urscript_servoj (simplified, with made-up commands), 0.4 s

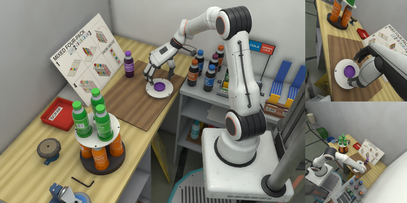R joints 68 30 101 26 72 -139, 383 -430 92, 3 2 -100, 91 40 4, 80, tips 21 15 177, 34 117 178, 9 117 178, -14 57 94, -31 56 84. Torso joints 528. Camera 360 670 1125, 4 -67 -74, -100 -6 0
servoj([1.1933, 0.5178, 1.7638, 0.4594, 1.2536, -2.4342])
rq_move(105)
set_thumb([0.021, 0.015, 0.177])
set_index([0.034, 0.117, 0.178])
set_middle([0.009, 0.117, 0.178])
set_ring([-0.014, 0.057, 0.094])
set_little([-0.031, 0.056, 0.084])
set_torso([0.528])

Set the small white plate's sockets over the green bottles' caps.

servoj([1.1936, 0.5281, 1.7658, 0.4675, 1.2436, -2.4410])
rq_move(109)
set_thumb([0.021, 0.018, 0.177])
set_middle([0.009, 0.115, 0.178])
set_ring([-0.014, 0.057, 0.093])
set_little([-0.030, 0.056, 0.083])
